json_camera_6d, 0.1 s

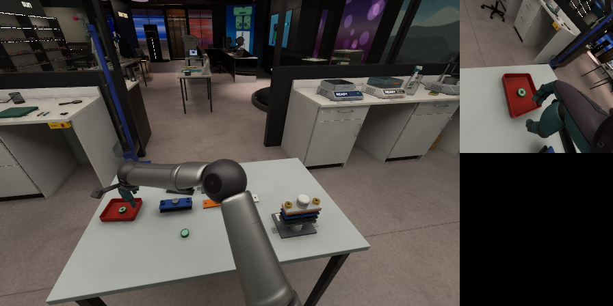R -408 200 754, -1 84 55, -72 -39 58, 41, tips 15 18 124, 24 75 125, 6 75 125, -10 40 66, -21 39 59. Base. Camera 672, 0 -84 -54
{"arm": {"position": [-0.408, 0.200, 0.754], "rotation": [-0.696, 0.391, -0.602, -0.718, -0.386, 0.579], "gripper": 0.041, "thumb": [0.015, 0.018, 0.124], "index": [0.024, 0.075, 0.125], "middle": [0.006, 0.075, 0.125], "ring": [-0.010, 0.040, 0.066], "little": [-0.021, 0.039, 0.059]}, "base": [0.000, 0.000, 0.000]}

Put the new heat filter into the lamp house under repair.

{"arm": {"position": [-0.347, 0.213, 0.736], "rotation": [-0.778, 0.347, -0.523, -0.628, -0.425, 0.652], "gripper": 0.042, "thumb": [0.015, 0.018, 0.124], "index": [0.024, 0.075, 0.125], "middle": [0.006, 0.075, 0.125], "ring": [-0.010, 0.040, 0.066], "little": [-0.021, 0.039, 0.059]}, "base": [0.000, 0.000, 0.000]}
